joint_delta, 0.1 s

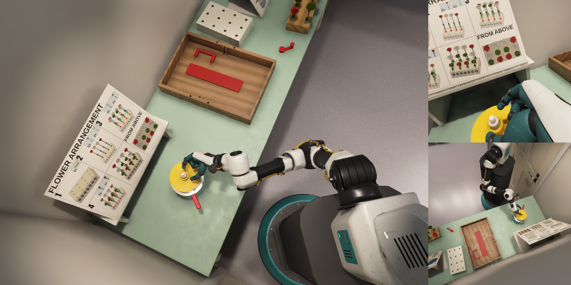R joints -3 26 118 -5 -61 99, 500 -360 220, 71 31 -63, 41 -91 1, 25, tips 15 20 124, 16 76 125, 7 43 73, -10 40 65, -21 39 59. Torso joints 421. Base. Camera 332 -68 1436, 4 -30 -95, -98 19 -10

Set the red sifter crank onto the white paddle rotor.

R370550595475526578507t500495500i500503500m500500501r500500501l501499501 B500500500
